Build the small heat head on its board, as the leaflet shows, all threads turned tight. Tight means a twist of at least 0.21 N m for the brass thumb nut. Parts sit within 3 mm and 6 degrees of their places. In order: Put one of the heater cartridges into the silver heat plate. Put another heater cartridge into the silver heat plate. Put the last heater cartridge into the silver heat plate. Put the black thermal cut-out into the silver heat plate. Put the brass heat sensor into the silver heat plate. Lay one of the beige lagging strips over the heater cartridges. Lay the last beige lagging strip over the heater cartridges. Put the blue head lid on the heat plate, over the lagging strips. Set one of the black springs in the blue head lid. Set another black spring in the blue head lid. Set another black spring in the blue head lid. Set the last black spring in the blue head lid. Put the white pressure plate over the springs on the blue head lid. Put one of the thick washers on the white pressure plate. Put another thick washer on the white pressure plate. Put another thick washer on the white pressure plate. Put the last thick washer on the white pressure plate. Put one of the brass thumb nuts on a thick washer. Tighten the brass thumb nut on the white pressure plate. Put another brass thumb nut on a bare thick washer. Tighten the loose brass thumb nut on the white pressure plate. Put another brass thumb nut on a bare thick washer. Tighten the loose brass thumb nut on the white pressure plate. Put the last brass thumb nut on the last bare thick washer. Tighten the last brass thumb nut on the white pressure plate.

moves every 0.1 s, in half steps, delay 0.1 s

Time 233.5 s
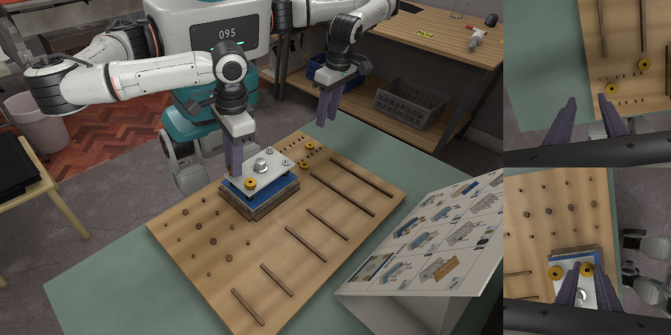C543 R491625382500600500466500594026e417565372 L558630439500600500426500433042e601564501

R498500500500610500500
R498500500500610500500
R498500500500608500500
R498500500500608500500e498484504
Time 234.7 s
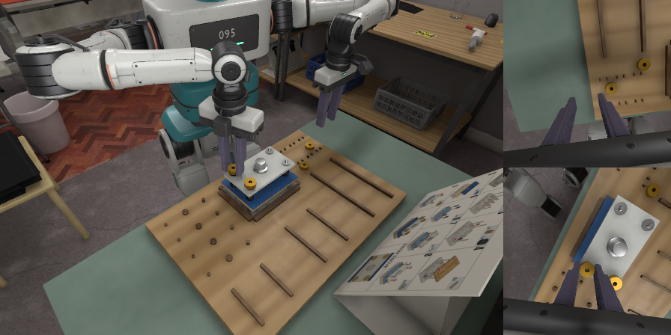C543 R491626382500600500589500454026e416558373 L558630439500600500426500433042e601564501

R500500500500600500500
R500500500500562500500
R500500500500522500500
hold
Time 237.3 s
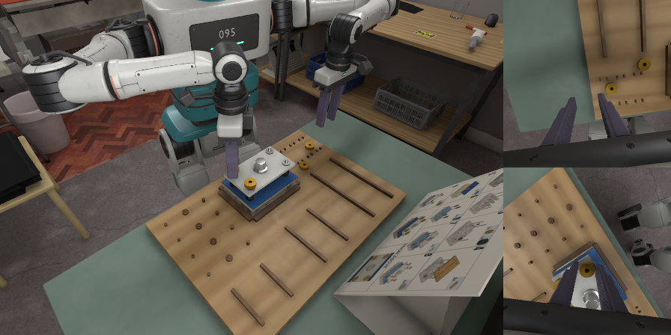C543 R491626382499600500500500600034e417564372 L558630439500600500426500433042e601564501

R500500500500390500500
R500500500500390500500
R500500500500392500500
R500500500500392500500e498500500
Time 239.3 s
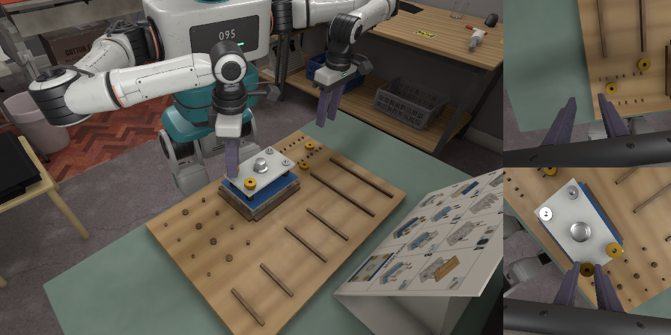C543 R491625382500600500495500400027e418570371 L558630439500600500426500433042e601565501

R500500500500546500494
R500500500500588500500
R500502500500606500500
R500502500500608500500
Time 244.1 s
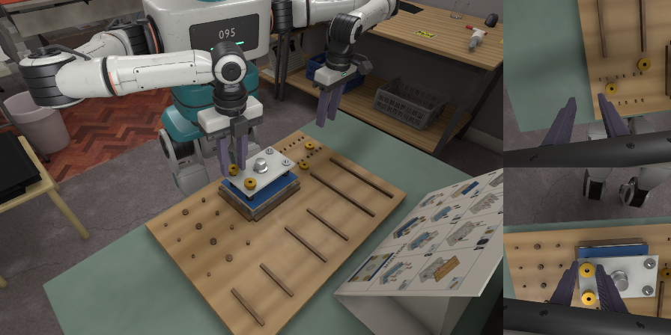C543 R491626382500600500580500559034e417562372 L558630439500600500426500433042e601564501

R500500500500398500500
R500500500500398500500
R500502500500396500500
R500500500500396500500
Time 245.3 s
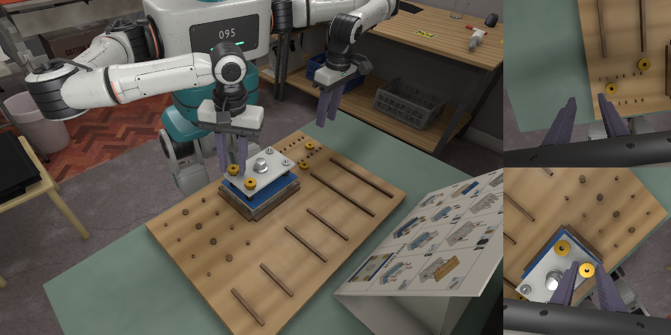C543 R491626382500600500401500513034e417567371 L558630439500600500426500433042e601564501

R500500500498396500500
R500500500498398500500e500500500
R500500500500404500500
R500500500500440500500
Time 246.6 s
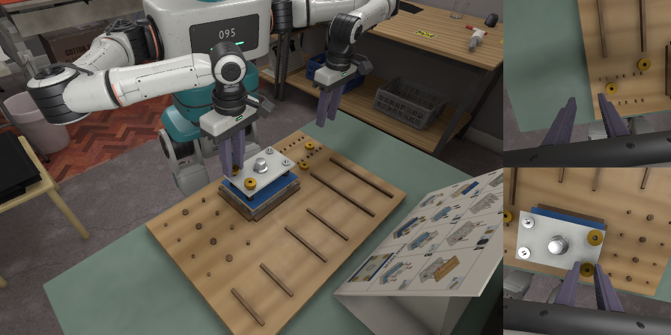C543 R491626382500600500431500428026e417569371 L558630439500600500426500433042e601564501

R500500500500596500500
R500500500500600500500
R500500500502602500500e498486502
R500500500502602500500
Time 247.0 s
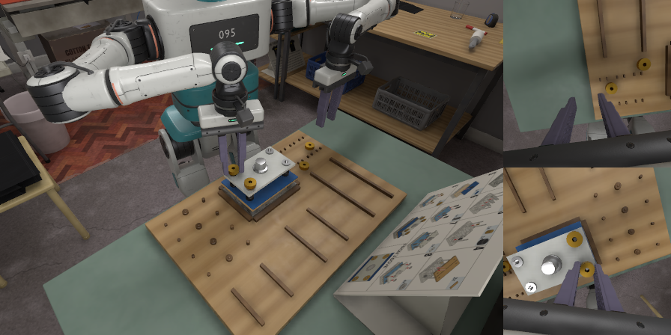C543 R491626382500600500401500487026e417569371 L558630439500600500426500433042e601564501

R498500500500600500500
R498500500500600500500
R498500500500600500500
R498500500500600500500
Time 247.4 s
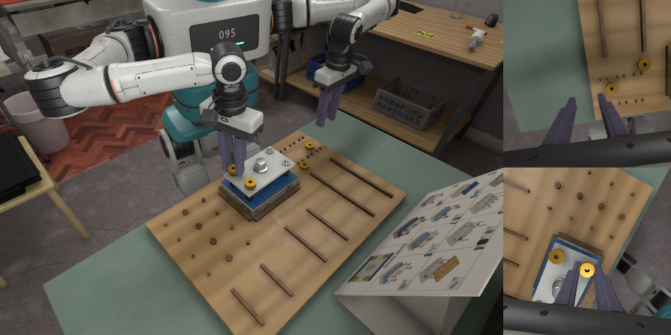C543 R491626382500600500415500552026e417566372 L558630439500600500426500433042e601564501

R498500500500602500500
R498500500500602500500e500488502
R498500500502600500500
R498500500502600500500
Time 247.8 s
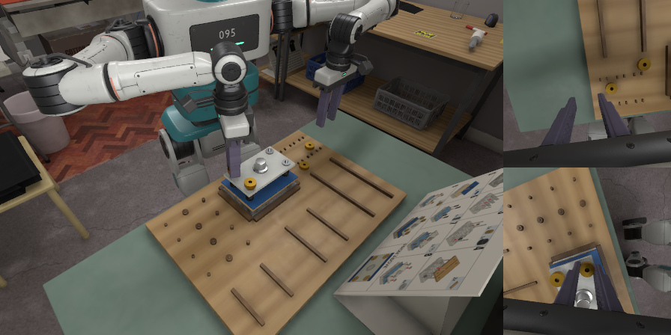C543 R491626382500600500485500599026e417565372 L558630439500600500426500433042e601564501

R500500500500600500500
R500500500500600500500
R500500500500602500500e500488502
R500500500500602500500
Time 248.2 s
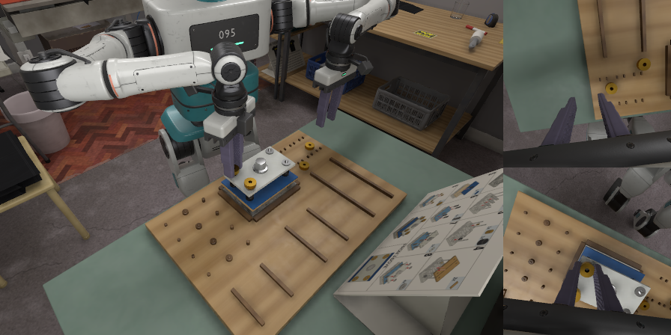C543 R491626382500600500550500587025e417563372 L558630439500600500426500433042e601564501

R500500500500600500500
R500500500500600500500
R500500500500600500500e498482504
R500500500502598500500
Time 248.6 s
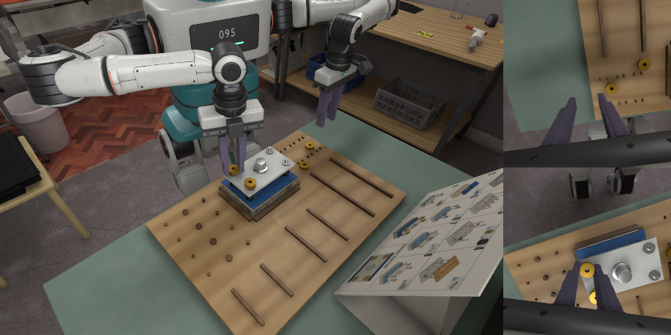C543 R491626382500600500598500518025e417561372 L558630439500600500426500433042e601564501

R500500500502586500500
R498500500500570500500
R498500500500554500500
R498500500500542500500
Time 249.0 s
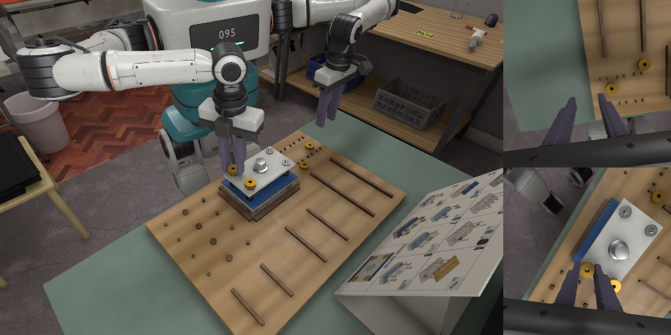C543 R491626382500600500590500456025e416559373 L558630439500600500426500433042e601564501

R498500500500530500500
R498500500500520500500
hold
hold
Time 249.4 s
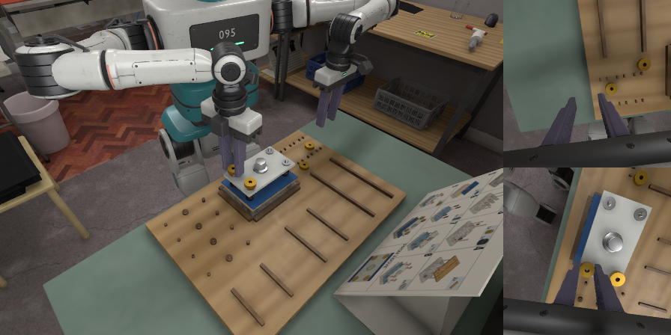C543 R491626382500600500578500438027e416558373 L558630439500600500426500433042e601564501

R500500500500504500512
hold
hold
hold
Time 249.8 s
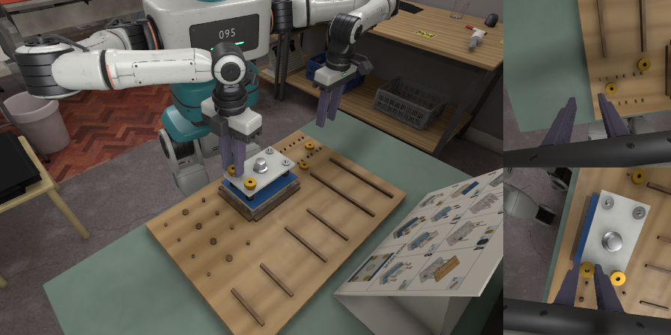C543 R491626382500600500577500437027e416558373 L558630439500600500426500433042e601564501

hold
hold
R500498500
R500486500
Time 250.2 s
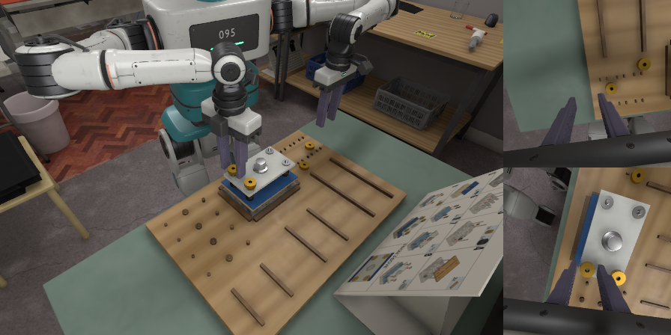C543 R491626382500600500577500436039e416558373 L558630439500600500426500433042e601564501

R498472500
R493460495
R486456486502500502512 L498502498
R468464468 L489508491
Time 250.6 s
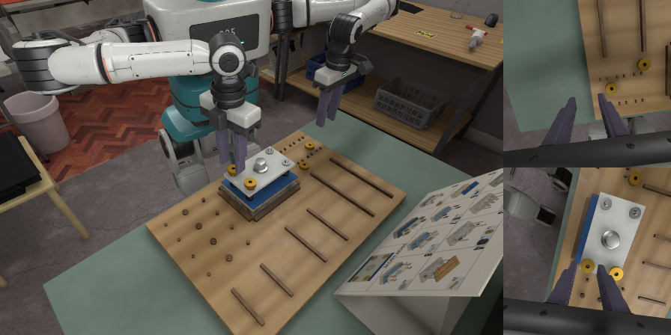C543 R491622382500600500577499436039e415556374 L558630439500600500426500433042e601564501

R451476454500498500500 L478514479
R444494449 L464524467
R447506453 L457530460
R460514463 L462528463
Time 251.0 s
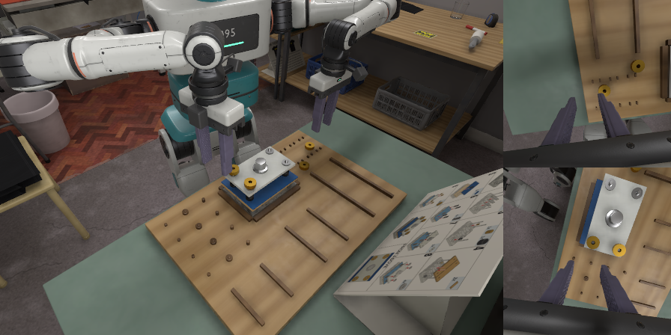C543 R481615373500600500577500436051e406556375 L553633435500600500426500433042e600565493

R477514477 L473520474
R489508491 L486510486
hold
R500500500
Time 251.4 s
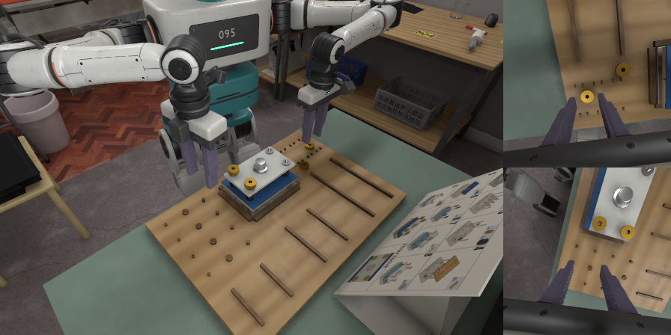C543 R475618367500600500577500436051e401559376 L547638429500600500426500433042e598566484

hold
hold
L500508502
L500520502
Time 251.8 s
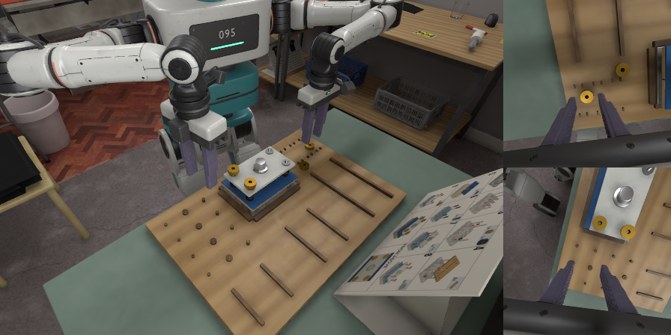C543 R475618367500600500577500436051e401559376 L547638429500600500426500433042e598566484

L502530500
L500532500e500506498
L500528500
L500518500
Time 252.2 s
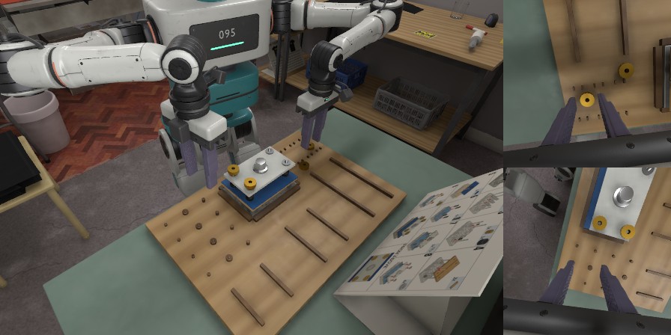C543 R475618367500600500577500436051e401559376 L547643429500600500426500433042e598568484

L500510500
hold
hold
L500500500500500500481
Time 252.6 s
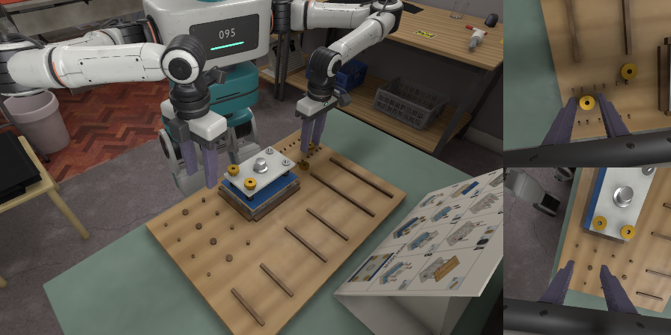C543 R475618367500600500577500436051e401559376 L547646429500600500426500433042e598569484

hold
hold
hold
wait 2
L500496500
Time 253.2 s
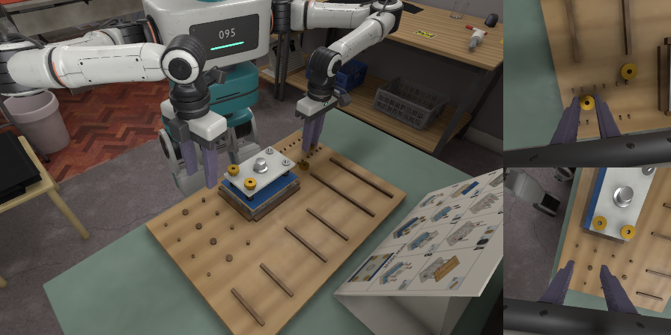C543 R475618367500600500577500436051e401559376 L547646429500600500426500433027e598569484

L500482500500498500495
L496464498500494500500
L483444488500484500500
L467430474500476500500
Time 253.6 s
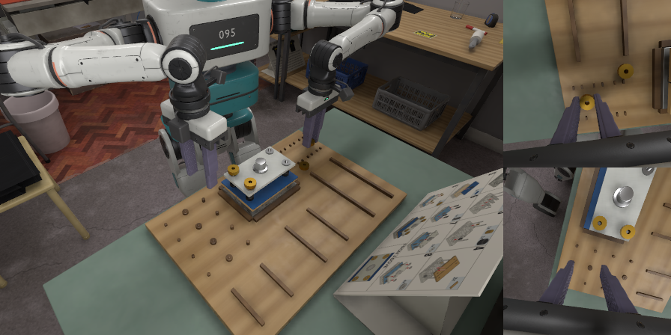C543 R475618367500600500577500436051e401559376 L546641429500600500429500430027e598567484

L449432457500472500500
L434444445500472500500
L425456438500472500500e442464418
L421466436500470500500e435466421
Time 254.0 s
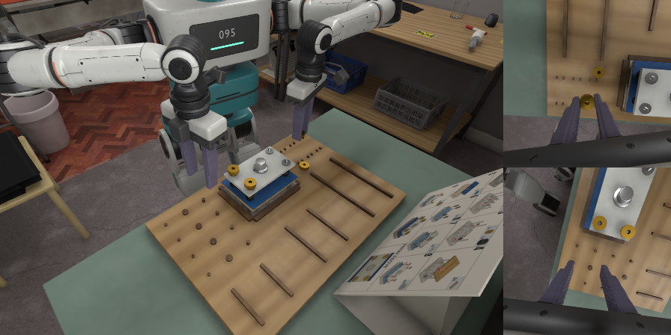C543 R475618367500600500577500436051e401559376 L534627419500600500445500417027e591560472

L421476438500470500500
L429482441498472502500
L445490455498472502500
L464496469498466502500
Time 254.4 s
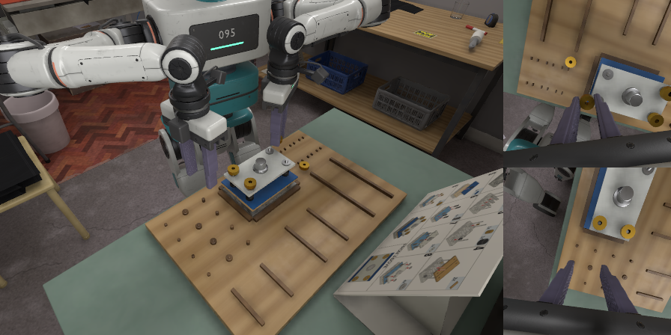C543 R475618367500600500577500436051e401559376 L518622405500600501465501406027e576554455

L484498484498440500500
L497500496498412500500
L500500500498400500500e497476508
L500500500500398500500
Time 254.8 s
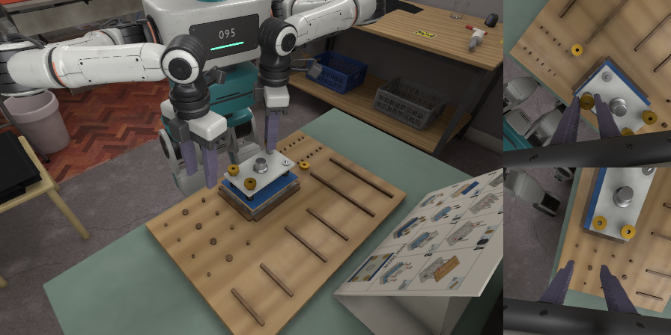C543 R475618367500600500577500436051e401559376 L514622403500600500517500402027e571552452

L500500500500398500500
L500500500500396500500
L500498502498396500500
L500498500498404500500e491474507
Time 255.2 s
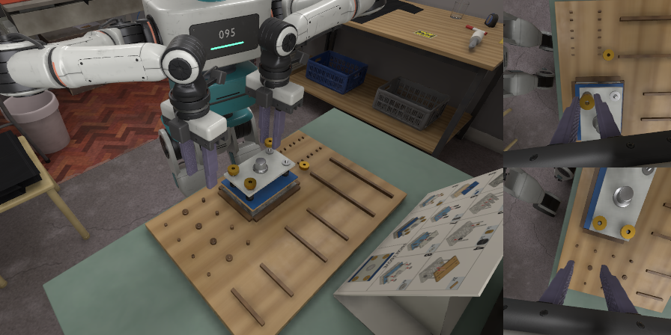C543 R475618367500600500577500436051e401559376 L514622403500600500582500443027e569547453

L502500500500442500500
L500500500
L500500500500498500500
hold
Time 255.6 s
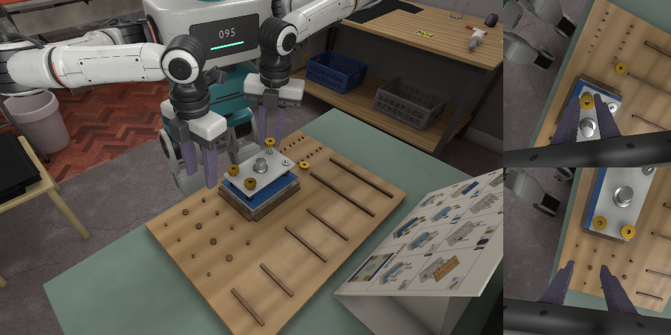C543 R475618367500600500577500436051e401559376 L514621403500600500597500476027e568544454

L500500500500500500500
L502506500
L502512500
L500512500
L498510500
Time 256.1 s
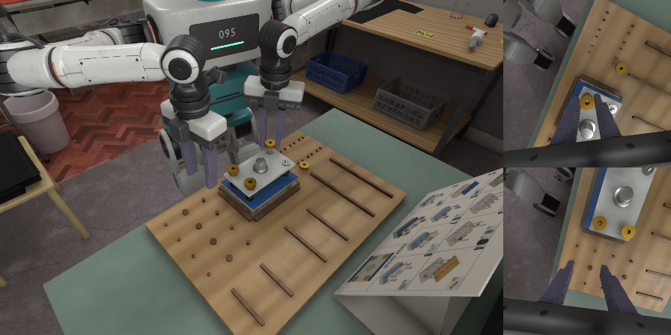C543 R475618367500600500577500436051e401559376 L514623403500600500597500476027e568544454

L500508500
L500506500500506500500
L500502500500542500500
L500500500500582500500
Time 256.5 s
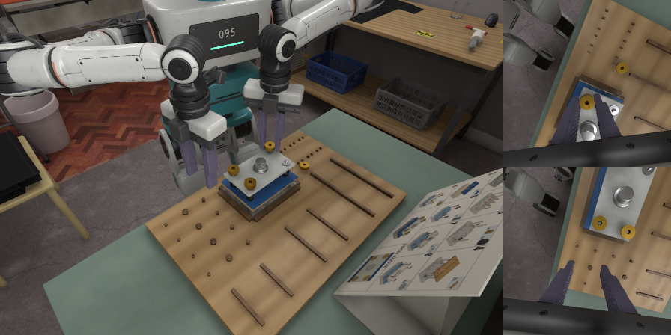C543 R475618367500600500577500436051e401559376 L514625403500600500595500470027e569545453

L500500500500600500500
L500500500500604500500
L500500500500604500500e504516497
L500500500500602500500
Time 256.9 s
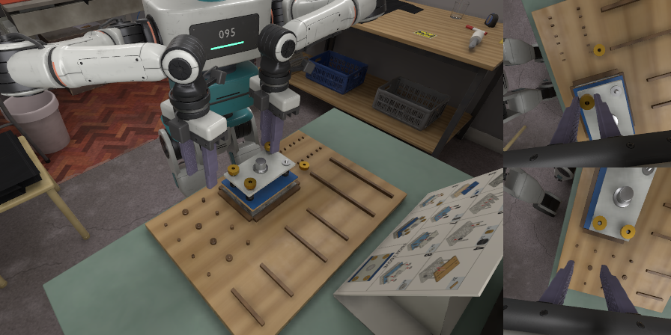C543 R475618367500600500577500436051e401559376 L514625403500600500557500418027e570550452

L500500500500602500500
L500500500500602500500
L500500500500604500500
L500500500500604500500
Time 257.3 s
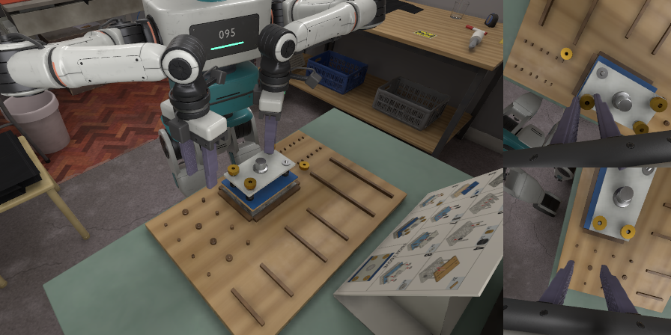C543 R475618367500600500577500436051e401559376 L514625403500600500482500402027e571554451

L500500500500602500500e500512496
L500500500500602500500
L500500500500604500500
R500500500 L500500500500604500500
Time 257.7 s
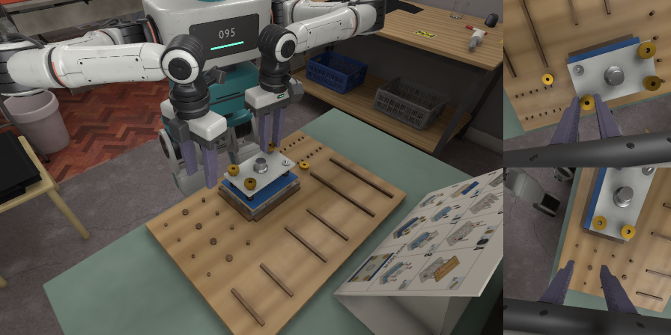C543 R475617367500600500577500436051e401559376 L514625403500600500417500444027e572558451

L500500500500602500500
L500500500500602500500e500508498
L500500500500604500500
L500500500500596500500
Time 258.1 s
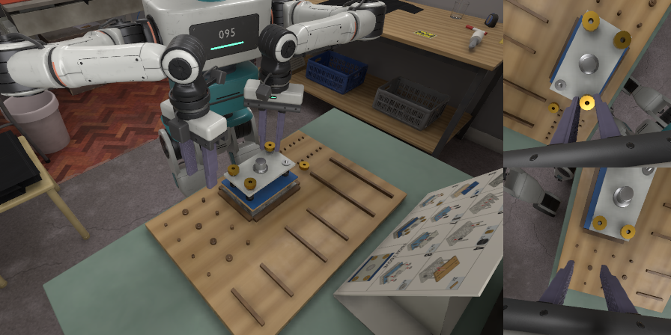C543 R475617367500600500577500436051e401559376 L514625403500600500404500529027e573561450

L500500500500560498500
hold
hold
L500500500500500500500
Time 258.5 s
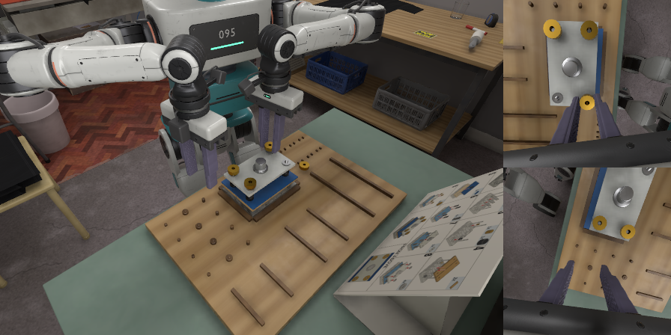C543 R475617367500600500577500436051e401559376 L514625403500600500421500561027e572563450

hold
L500500500500500500510
L500500500500500500507
hold
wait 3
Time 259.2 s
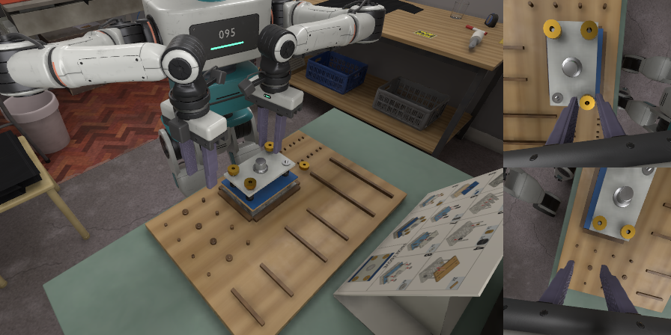C543 R475617367500600500577500436051e401559376 L514625403500600500421500561034e572563450

L500500500500494500500
L500500500500456500500
L500500500500414500500
L500500500500396500500e500482504
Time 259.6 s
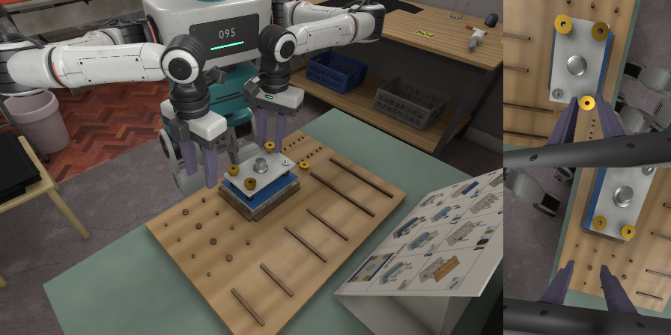C543 R475617367500600500577500436051e401559376 L514625403500600500409500541034e572562450

L500500500500392500500
L500500500500392500500
L500500500500392500500
L500500500500392500500
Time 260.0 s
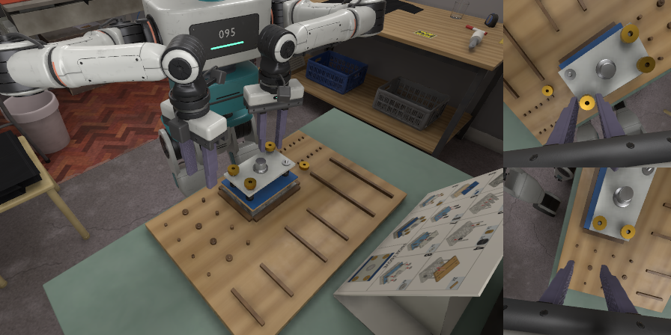C543 R475617367500600500577500436051e401558376 L514625403500600500404500471034e572559450

L500500500500394500500
L500500500500394500500e497478506
L500500500498392500500
L500498500498392500500
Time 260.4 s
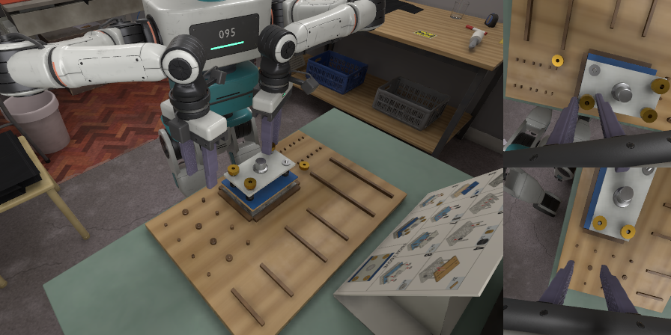C543 R475618367500600500577500436051e401559376 L514625403500600500456500410034e571555451

L500500502500394502500
L500500500500394500500
L500500500500392500500
L500500500500392500500e493474507
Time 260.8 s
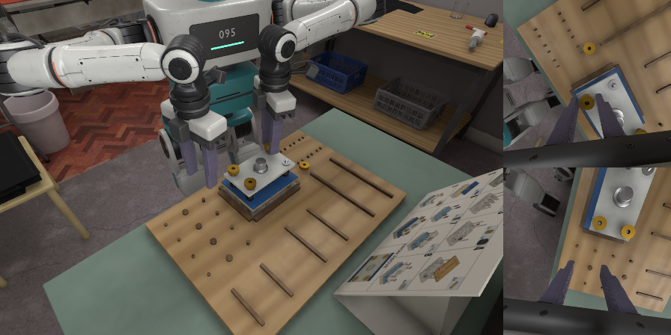C543 R475617367500600500577500436051e401559376 L514625403500600500536500407034e571552452

L500500500500394500500
L500500500500394500500
L500500500500392500500
L500498500498392500500
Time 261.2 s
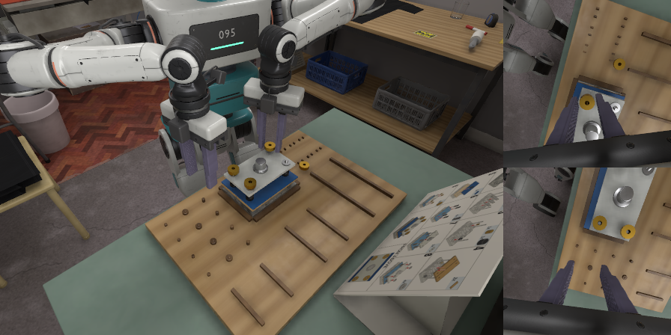C543 R475617367500600500577500436051e401559376 L514625403500600500596500473034e569547453

L500500500498394500500e487470506
L500500500500394500500
L500500500500392500500
L500500500500392500500
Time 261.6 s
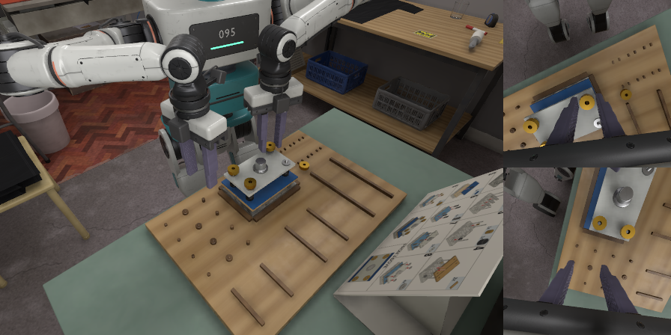C543 R475617367500600500577500436051e401558376 L514625403500600500585500552034e566541454

L498500500500394500500
L500498500500394500500
L500500500500392500500e475466509
L500500500500392500500
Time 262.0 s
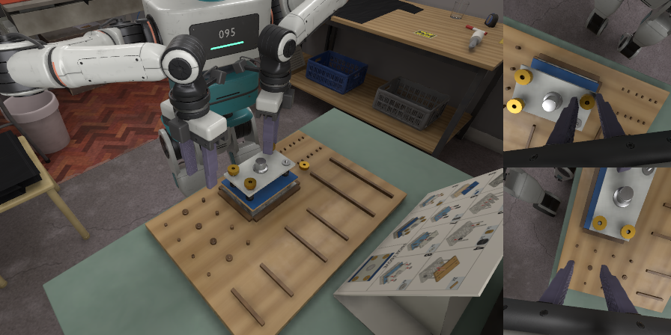C543 R475618367500600500577500436051e401558376 L514625403500600500520500598034e563535456

L500500500500400500500
L500500500500440500500
L500500500500480500500
hold
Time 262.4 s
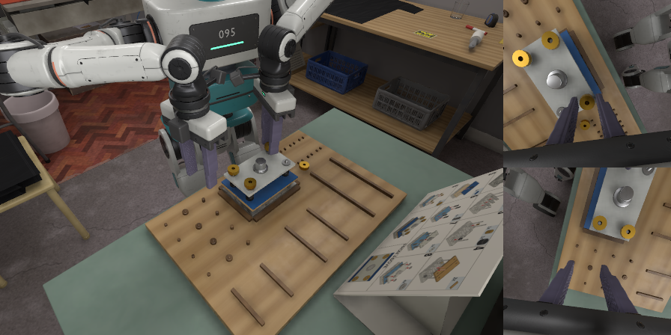C543 R475617367500600500577500436051e401558376 L514625403500600500462500593034e558529457

L500500500500500500488
hold
hold
hold
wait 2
